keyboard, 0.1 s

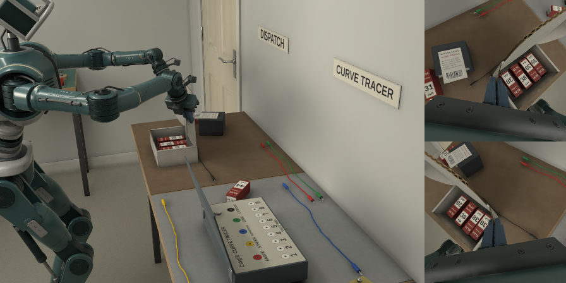R -102 596 1661, 24 85 46, 89 -1 -45, 2. L -168 598 1923, 44 85 -29, -56 1 -83, 2. Base. Camera 785, -1 38 92, 100 3 0

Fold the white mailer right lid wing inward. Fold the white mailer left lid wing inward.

R> a2 w1 e4 x2 L> a1 s2 q4 x2
